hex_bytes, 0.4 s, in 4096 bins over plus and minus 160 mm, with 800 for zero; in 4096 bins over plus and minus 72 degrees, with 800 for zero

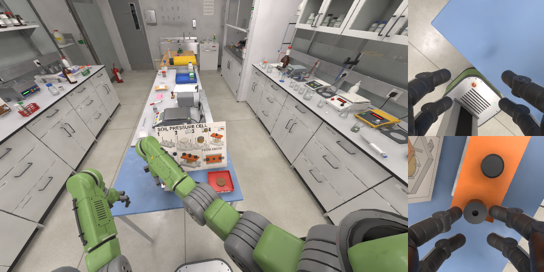R -229 668 382, 0 100 1, 46 0 -89, 29, tips 18 -23 146, 18 23 146, -18 21 146, -18 -21 146. L -408 690 235, 0 100 0, 62 0 79, 57, tips 18 36 146, 18 -37 146, -18 -36 146, -18 36 146. Base. Camera 765, 0 68 73, 100 0 0

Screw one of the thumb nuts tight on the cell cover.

85A8A8805800805257C9E8008298098007E68058007E27FE8008197FA8008008008008008008C8800800800800800800800800800800800800800800800
